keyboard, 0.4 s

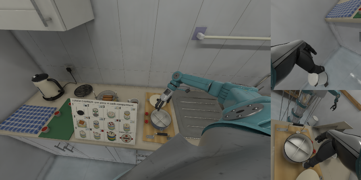R 200 569 417, -1 100 0, -82 -1 -57, 92, tips 15 -7 124, 24 100 126, 7 100 126. L -598 554 -139, 0 100 0, 96 0 -28, 36, tips 15 -12 125, 15 -82 125, 6 -44 74. Base. Head -31 45. Camera 722, 0 70 71, 100 0 0

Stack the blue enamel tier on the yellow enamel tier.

R> d7 f58 s6 q2 x1
